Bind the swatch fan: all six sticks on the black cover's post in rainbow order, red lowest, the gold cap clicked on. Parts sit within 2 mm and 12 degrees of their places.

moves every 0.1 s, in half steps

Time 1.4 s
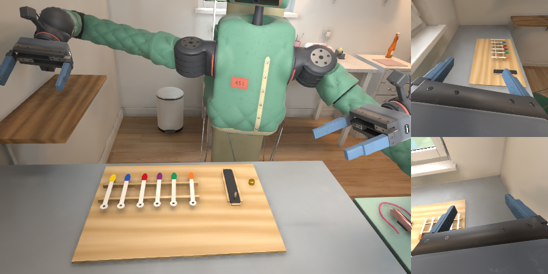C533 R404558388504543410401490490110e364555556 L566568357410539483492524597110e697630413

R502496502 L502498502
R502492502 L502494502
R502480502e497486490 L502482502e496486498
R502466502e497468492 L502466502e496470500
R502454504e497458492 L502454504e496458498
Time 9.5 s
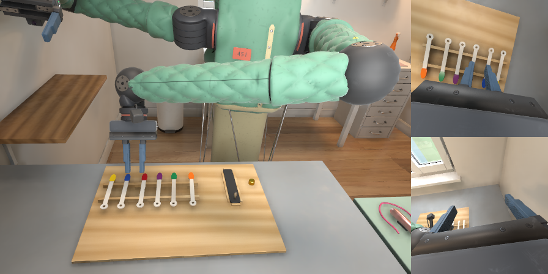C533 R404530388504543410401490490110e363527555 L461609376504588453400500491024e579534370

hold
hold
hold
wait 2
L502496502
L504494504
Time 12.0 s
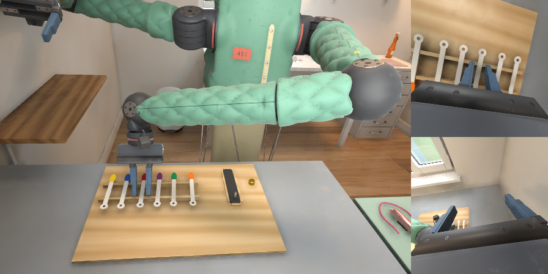C533 R404530388504543410401490490110e363527555 L466623371504588453400500491024e583542369

hold
hold
hold
L502496502
L502486502
L506474503
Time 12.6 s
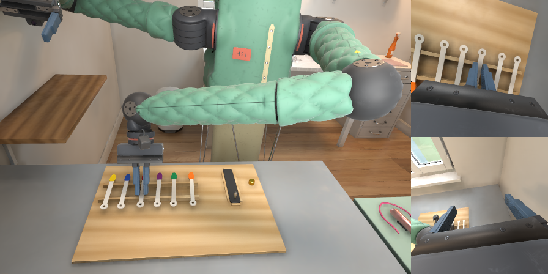C533 R404530388504543410401490490110e363527555 L466622371504588453400500491010e583542369

L525468506e508478499
L545468510e528476496
L569476514
L586490517
L594500518
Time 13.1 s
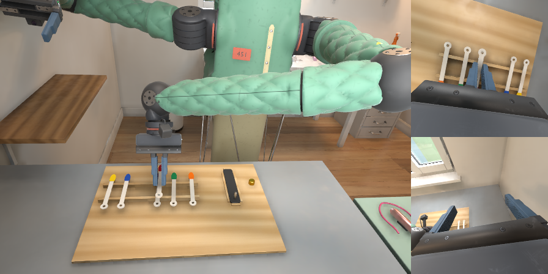C533 R404530388504543410401490490110e363528555 L480616374504588453400500491010e596536367

L594500518
L594500518
L594502518e574494500
L594502518e571492504
Re497502490 L592500518e575496504
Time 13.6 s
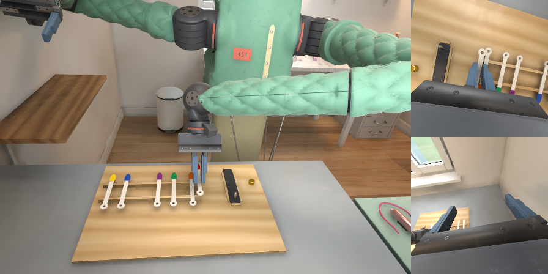C533 R404530388504543410401490490110e363528555 L505617378504588453400500491010e619534366

L578498515
L557498511
L537502509
L523498506
L512498503
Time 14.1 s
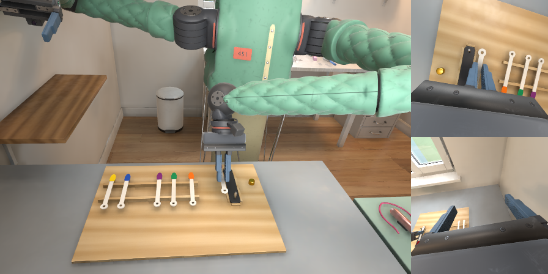C533 R404530388504543410401490490110e363528556 L519617381504588453400500491010e632534367

hold
hold
L520496504
L537496505e529496506
L534498503e523498506
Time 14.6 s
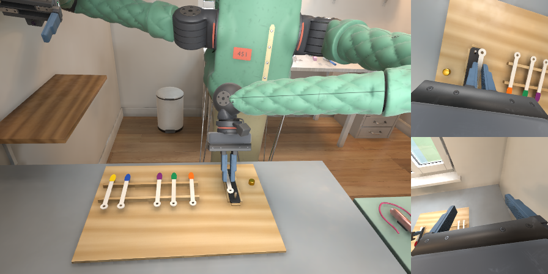C533 R404530388504543410401490490110e363528555 L524617381504588453400500491010e636533368

L524498502e516500503
L512498503
hold
hold
hold
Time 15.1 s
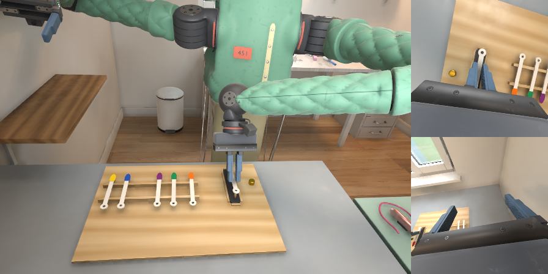C533 R404531388504543410401490490110e364527556 L526618381504588453400500491010e639533369

hold
L502500502
L502502502
L502504500
L502506500
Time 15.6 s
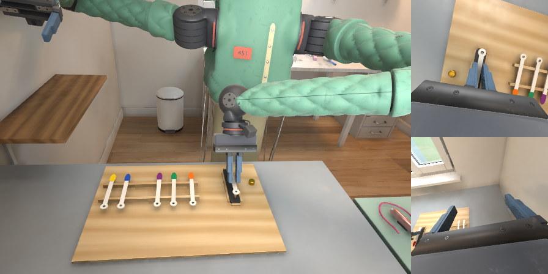C533 R404530388504543410401490490110e364527556 L526619381504588453400500491010e639534369

L502506502
L502506502498500500500
L502508502
L502508502
L502508502
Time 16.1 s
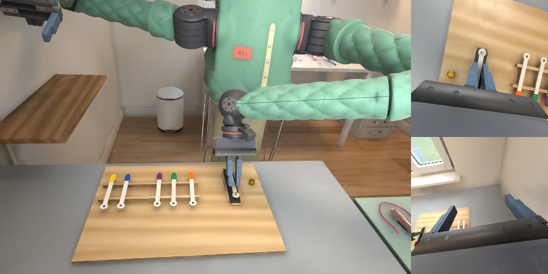C533 R404530388504543410401490490110e364527556 L527621381504588453400500491010e638536368

L502508502
L502508502
L500508502
L500506502
L502504502
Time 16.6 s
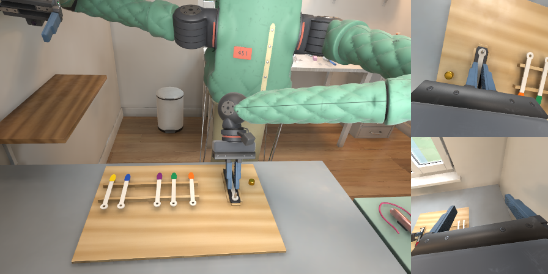C533 R404530388504543410401490490110e364527556 L526624381504588453400500491010e638538368

L502504502
L502502502
L502498502
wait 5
L502498502500500500514
hold
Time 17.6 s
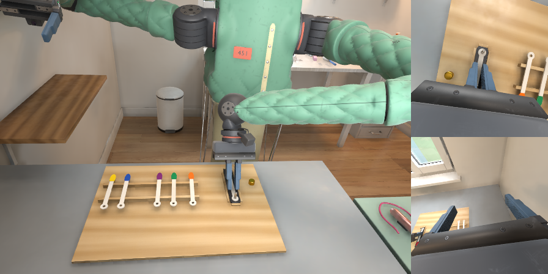C533 R404530388504543410401490490110e364527556 L526624381504588453400500491011e638538368

hold
hold
L502496502
L502486502
L500472502
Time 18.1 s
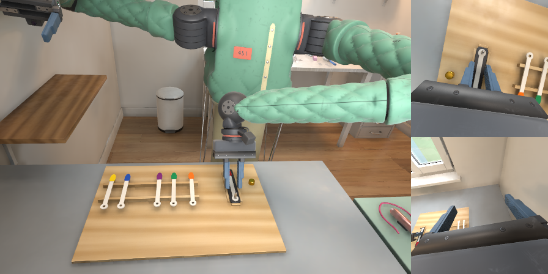C533 R404530388504543410401490490110e364527556 L527623381504588453400500491024e638538368

L488458499
L469450493502500500500
L438464485e439486491
L412484480e413498488
L408496480502500502500e413508490
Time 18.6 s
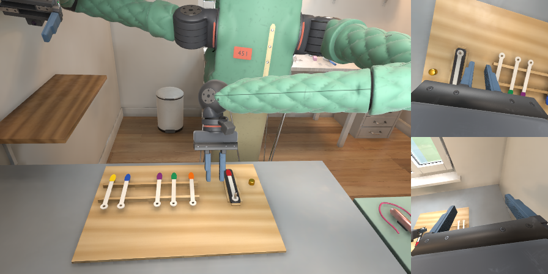C533 R404530388504543410401490490110e364527556 L511615378505589454400501491024e626533367

L422500481e425512494
Re497500490 L445504487
L467508495
L486508497
L496512500
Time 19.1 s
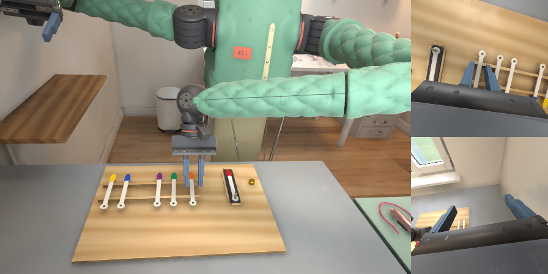C533 R405530388504543410401490490110e364527555 L499618375504589455400500491024e614535366

L498506500
hold
hold
hold
L502506502
L502514500
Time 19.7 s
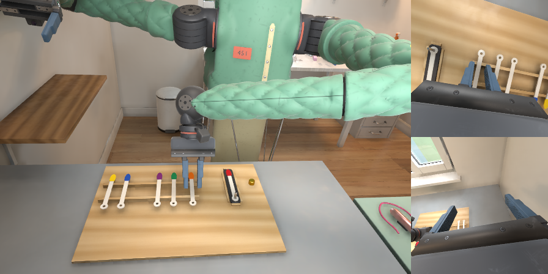C533 R404530388504543410401490490110e364527556 L499619375504589455400500491024e614537366

L502516500
L502512502
L502508502
L502506502
hold
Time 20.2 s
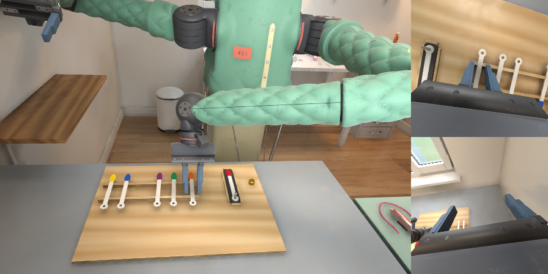C533 R404530388504543410401490490110e364527556 L499623374504589455400500491024e613539366

hold
L502496502500500500476
hold
hold
hold
hold
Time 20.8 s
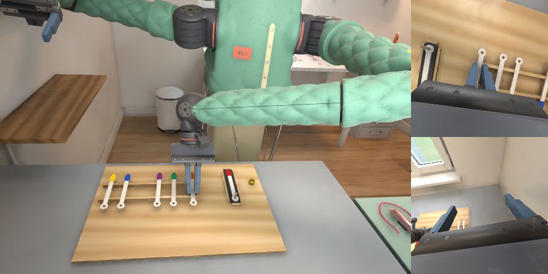C533 R404530388504543410401490490110e364527556 L499623374504589455400500491010e613539366

hold
L502496502
L502484502
L506470503
L527460508
L551458514
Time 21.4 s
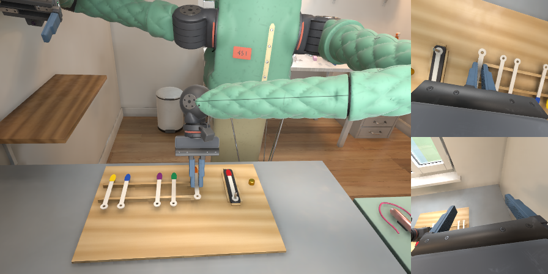C533 R404530388504543410401490490110e364527556 L503617375504589455400500491010e616536366

L578474521e563482507
Re497500490 L597490526e577488509
L590498522e577496509
L572500518
L545508514
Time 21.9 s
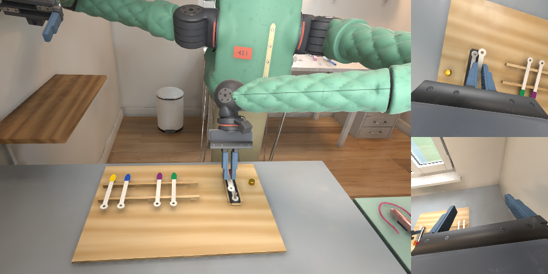C533 R405530388504543410401490490110e364527556 L524615381504589455400499491010e636533368

L529508510
L512510505
L506508501
hold
L502498502
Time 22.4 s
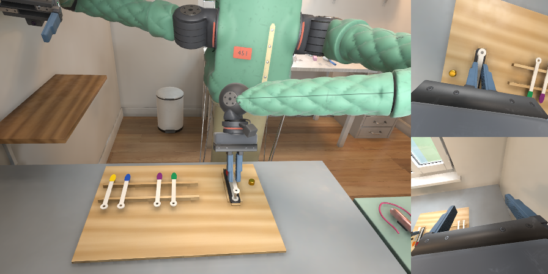C533 R404530388504543410401490490110e364527556 L527618381504589455400500491010e640535369

L502498502
hold
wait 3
L500500502
L500504502
L502506502
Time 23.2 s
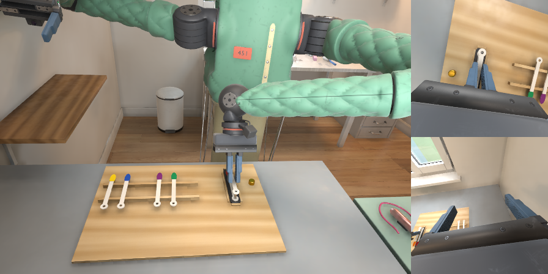C533 R404530388504543410401490490110e364527556 L526619381504589455400500491010e639535369

L502506502
L502506502
L502508502
L502508502
L502508502
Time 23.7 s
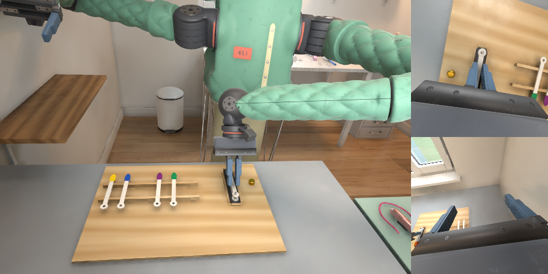C533 R404530388504543410401490490110e364527556 L526621381504589455400500491010e639537369

L502508502e490506499
L502508502e490504499
L502504502
L502504502
hold
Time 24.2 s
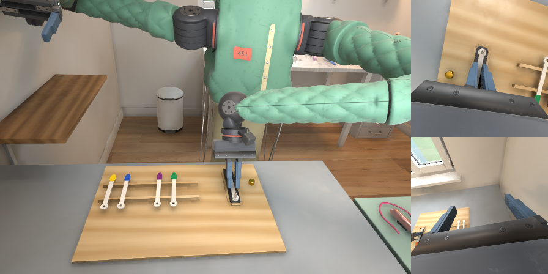C533 R404530388504543410401490490110e364527556 L526624381504589455400500491010e639538368

L502502502
hold
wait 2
L500496502500500500514
hold
hold
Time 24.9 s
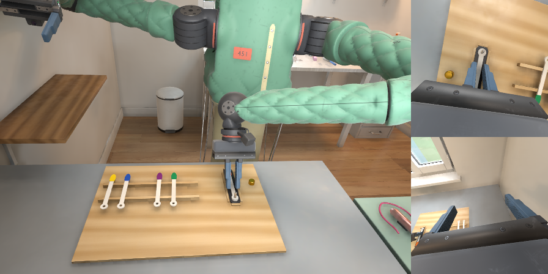C533 R404530388504543410401490490110e364527556 L526624381504589455400500491024e639538368

hold
L502492502
L502480502
L494466501
L480454498
